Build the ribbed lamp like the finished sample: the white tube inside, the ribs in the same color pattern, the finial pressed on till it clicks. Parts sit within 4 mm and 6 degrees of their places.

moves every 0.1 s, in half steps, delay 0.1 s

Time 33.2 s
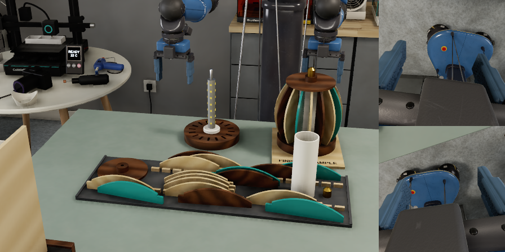C526 R485660654500600500405500533094e511612729 L601660650500600500405500533094e624625723

hold
R514498505497502500500 L502498507498496499500
R535494514495506504500 L508496516494492498500
R556488525490508507500 L514492528490486497500
R574484534485512509500 L520488540485482496500
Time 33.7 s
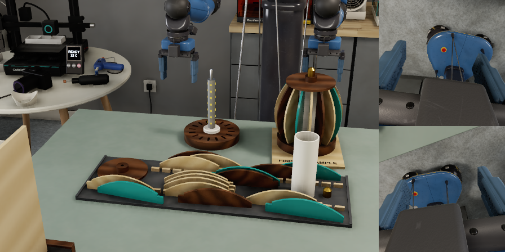C526 R490659656498600497406499535094e513614732 L602659652501600497404502528094e624625725

R587482541483514509500 L522488547484480495500
R590482544483514509500 L525488549484476495500
R590482544483514509500 L523486545484476495500
R590482544483514509500 L521488539486480495500
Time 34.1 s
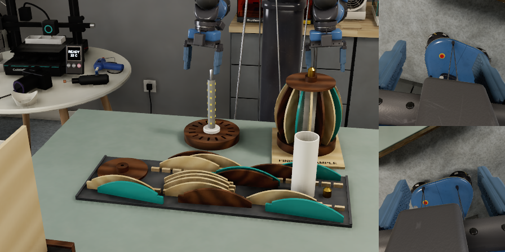C526 R510655665489598485411498545094e523622748 L607656662506599485401508511094e629627739

R589482545484514508500 L517492531491486495500
R587480547484514508500 L513494523492490497500
R583480546484514508500 L507496513496494499500
R576482543484512508500
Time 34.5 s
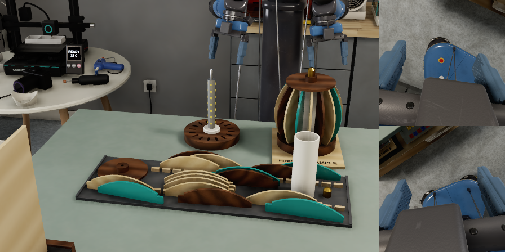C526 R529651676480594473416498555094e529626763 L610655668511597479401511500094e633626749

R560486533486510505500 L500500500500498500500
R543490523490506503500
R523496513496504502500
R509500505
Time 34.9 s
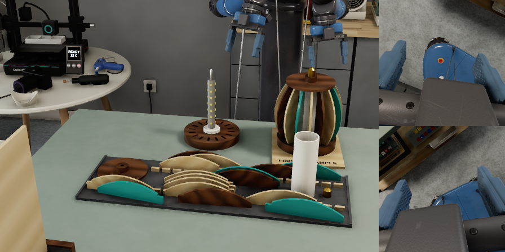C526 R541648683474590466420500560094e529627770 L611655668511597479401511499094e633626750

R502500501
hold
hold
B501500497
B505500491
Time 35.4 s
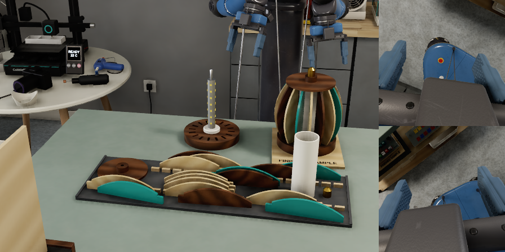C526 R542648683474591466421500561094e529627771 L610655668511597479401511499094e633626750

B510499482
B516499472
B521498463
B525498455
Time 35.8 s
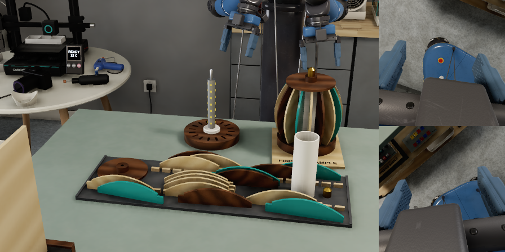C526 R534647682472590468425500566094e527627770 L601654663509597478401511506094e630626744

L497500498 B528497449
B531496442
B534495437
B537495432
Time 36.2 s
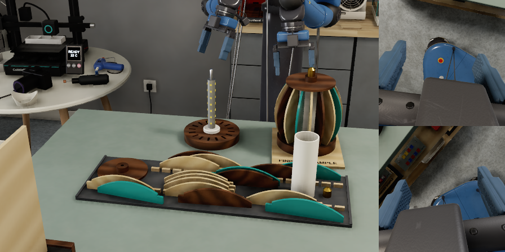C526 R512648679467591473437500578094e521627768 L576655649506597477403511522094e619626726

B539496429
B540495427
B540495426
B540495426
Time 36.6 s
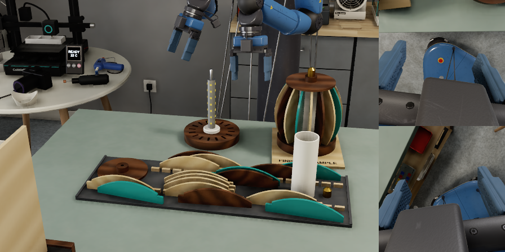C526 R484648682462591481455500590094e513627766 L540655639500597476410511543094e599626705

B539495427
B537495430
B535495434
B533496439
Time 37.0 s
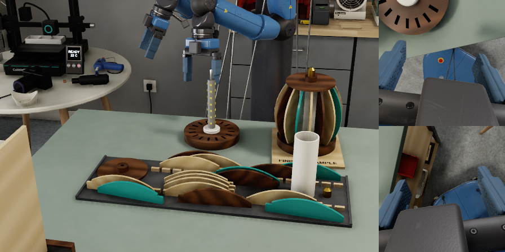C526 R457648692459591490476500597094e504627767 L502655637495597477422511562094e574626688

B530497445
B526498451
B522498459
B518498467
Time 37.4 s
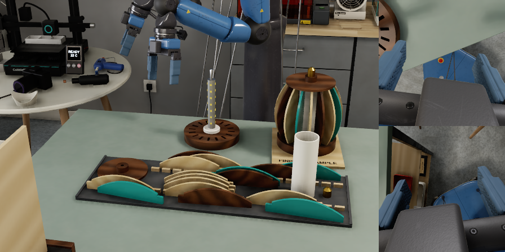C526 R439648702458591497493500600094e497627770 L474655641492597478433511574094e552626679

B513499476
B508500485
hold
hold
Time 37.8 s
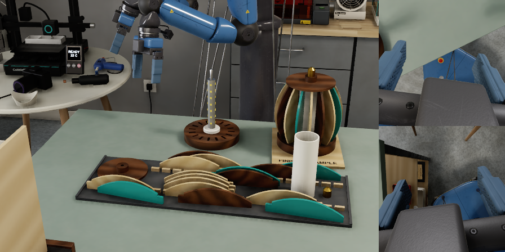C526 R432648707458591499499500600094e494627771 L463655644490597478438511578094e542626676

hold
hold
hold
hold
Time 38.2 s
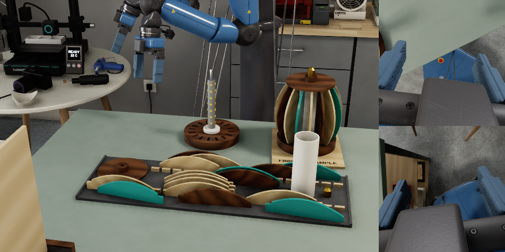C526 R433647707457591499499500600094e494627771 L465654644490597478438511578094e542626676

L506494495496494502460
L517488488489488504460
L527484481484484508460
L534480476480480510500
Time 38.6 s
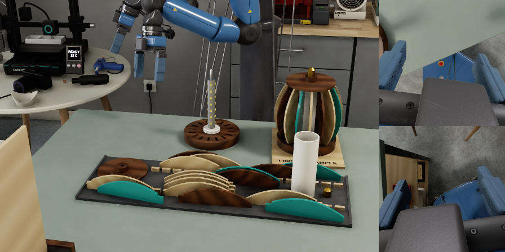C526 R433648707458591499499500600094e494627771 L466653642489596472433514573094e544626677

L536476472476478512500
L536474472474478511460
L538474471474476511470
L539474472476476512500
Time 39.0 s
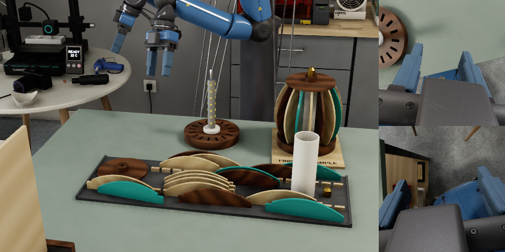C526 R433648707458591499499500600094e494627771 L475648636488588454421519558044e554624678

L542474472476476512500
L542472472476476512500
L542472472476476512500
L542472472474476511500
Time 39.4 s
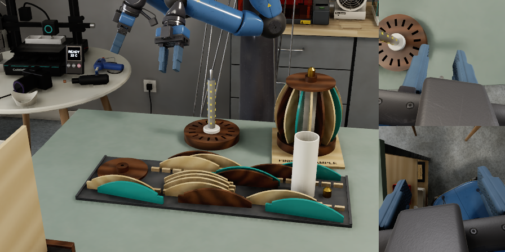C526 R433648707458591499499500600094e494627771 L484642630490577437410520538036e564621679

L542472472474476511500
L544474473476476512500
L545472474476476512500
L545472474476476512500
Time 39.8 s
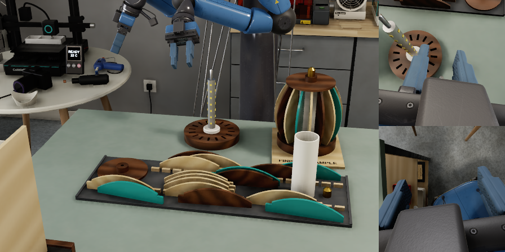C526 R433648707458591499499500600094e494627771 L493636624497563422403517517036e571618679

L544472476476476512500
L545472477474476511500
L544472478474476511500
L543474480477478510500
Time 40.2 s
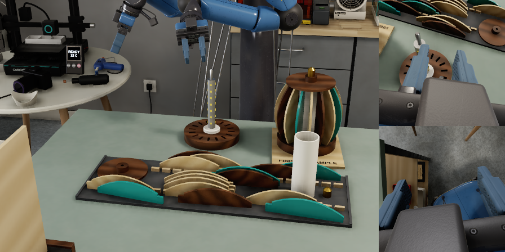C526 R433648707458591499499500600094e494627771 L503629618507547412401509497036e577615679

L539482482480480510500
L531488483484484508500
L519500485489490504500
L511512486493494502500
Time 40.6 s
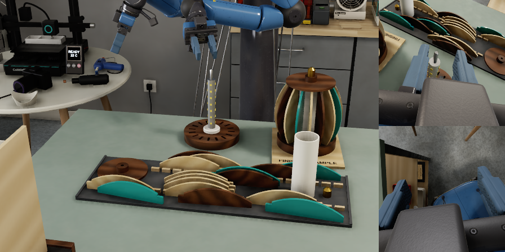C526 R433648707458591499499500600094e494627771 L511626614517536408402501482036e579613682

L505512491
hold
hold
hold
L503518490
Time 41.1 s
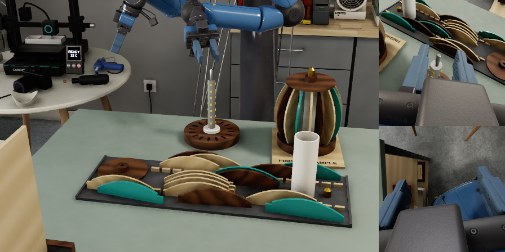C526 R433648707458591499499500600094e494627771 L512628613518534408402500481036e579613684

L507536478
L508538476
L505532481502502501500
L501518488
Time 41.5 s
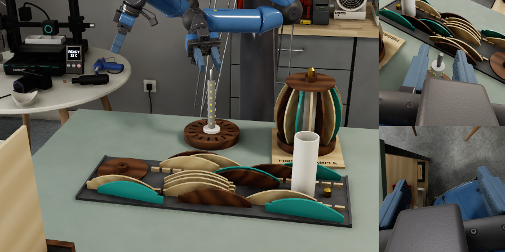C526 R433648707458591499499500600094e494627771 L513634609519534408402500480036e577613690

L501506496
hold
L502500501500500500464
hold
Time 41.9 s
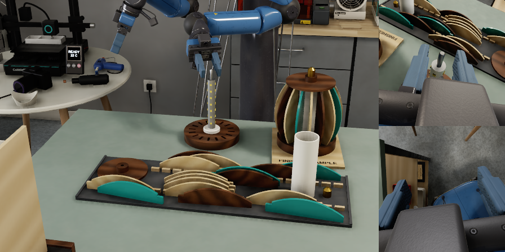C526 R433648707458591499499500600094e494627771 L513636607517535408402500481036e577613692

hold
hold
hold
hold
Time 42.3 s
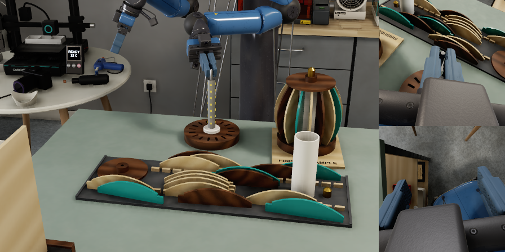C526 R433648707458591499499500600094e494627771 L513636607517535408402500481008e577613692

hold
hold
L493492500500508500500
L483484499500518500500
L460476502500526500500
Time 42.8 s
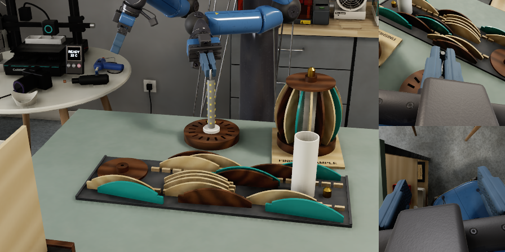C526 R433648707458591500499500600094e494627771 L512636607514535407401501485008e577613693

L440470507497532500500
L420474509496534502500
L410474512497532500500
L404480510497528500500
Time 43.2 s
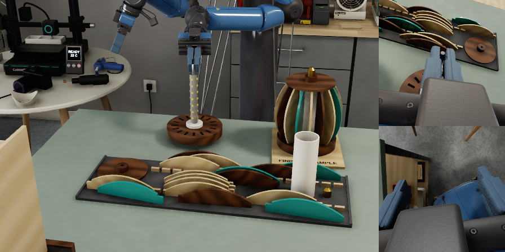C526 R433648707458591500499500600094e494627771 L498632608491536407400500509008e579612691

L404486510497526500500
L406490511497526500500
L407490512497526500500
L407492512496524502500
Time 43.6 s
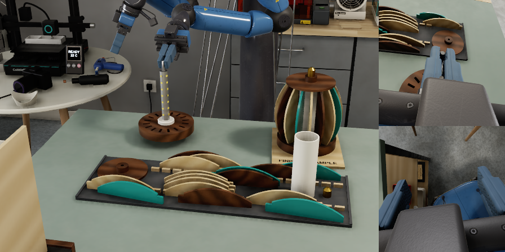C526 R433648707458591500499500600094e494627771 L477630610473536411404500529008e571618684

L407494512499524502500
L406496514500526500500
L406498514499526502500
L409500513497528500500
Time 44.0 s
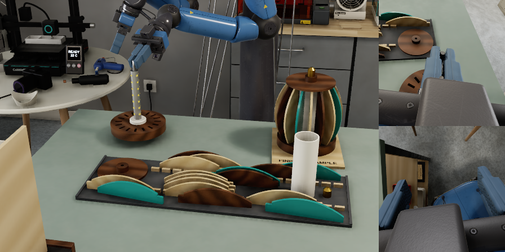C526 R433648707458591500499500600094e494627771 L456630612457536417411500546008e559622680

L411504515497530500500
L421508515499532502500
L435510513499534502500
L460508510500528500500
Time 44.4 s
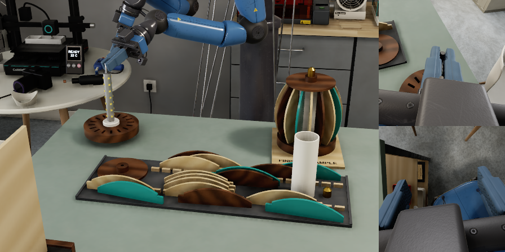C526 R433648707458591500499500600094e494627771 L436633615438535430425499566008e549625678

L480506507499520502500
L494506505497512500500
L502506504497506500500
hold
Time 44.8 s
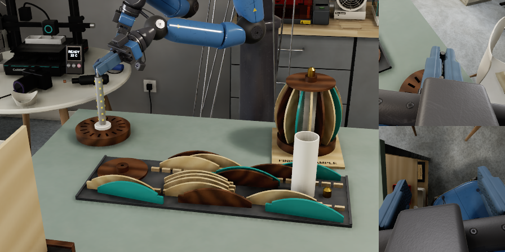C526 R433648707458591500499500600094e494627771 L432636616429535438434500575008e548625679

L503498502
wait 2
R497498498502492501500 L503502502500500500522
R493494492500482503500 L503498502
R489492489500474503500 L511484509
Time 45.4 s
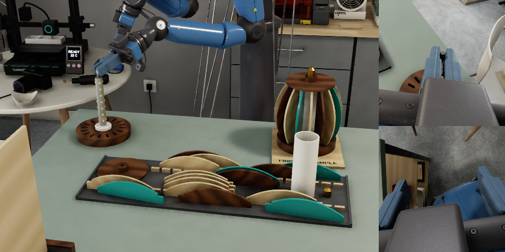C526 R432648707457590499496499600094e494627771 L432636616429535439435500576008e548625679

R483492487502470504500 L522466514500498500540
R482492484502466504500 L527446508502494501540
R485492483502464504500 L531446489504486498540
R483490482501464506500 L529456452506476495537
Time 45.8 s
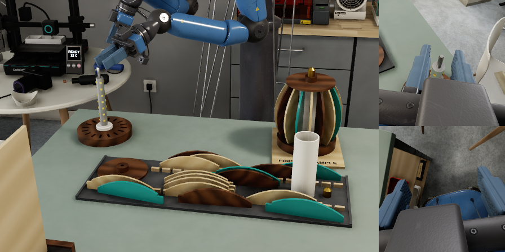C526 R429646703456589490474498597094e494626771 L435629617430535438433499574039e550625680

R482492481501462506500 L528470421508468493500
R480494480504462505500 L535480406508464493500
R480492480504464505500 L544484403506464495500
R483492482502464504500 L559490407505466496500
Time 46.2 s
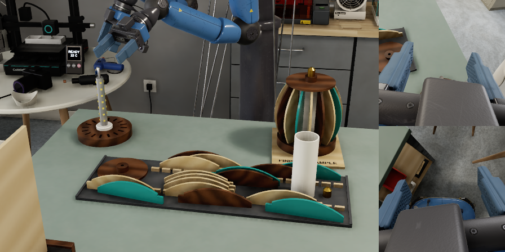C526 R425644699457588479448495585094e493626770 L442622603447541426419499558076e541626678

R487492485501464506500 L571494411505466496500
R487490485501464506500 L579498417505468496500
R486492482501464506500 L582504422505470496500
R486494482501464506500 L587508426504470498500
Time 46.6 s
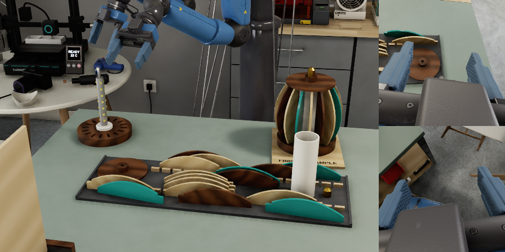C526 R422643695461587469426492567094e491626769 L457620583467545417407499537076e534627675

R485494483501464506500 L589510430504470498500
R485492483501462506500 L592512437503472500500
R487492485501462506500 L597514443501472498500
R487494485501464506500 L600516448502472497500
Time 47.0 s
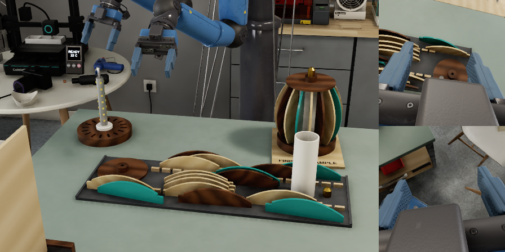C526 R418641691468586459411488544094e488626767 L476622568486548414401499516076e532627674

R488494483501464506500 L601516451503472500500
R488494486502464507500 L603518455503472500500
R488494486502464507500 L606520460501474498500
R488496486501464506500 L607522466501474498500
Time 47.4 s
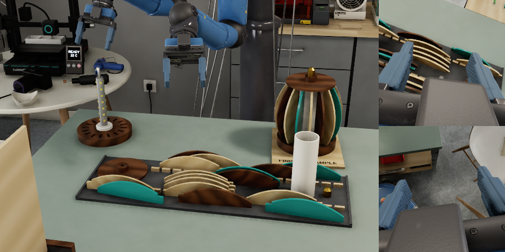C526 R416640688477585452403483517094e483625764 L498625557504550414400499495076e532627672

R488494486501464506500 L606524470500474500500
R487494487501464506500 L605524472498474499500
R487494487501464506500 L608526474500472497500
R489496489501464506500 L607528476500474500500
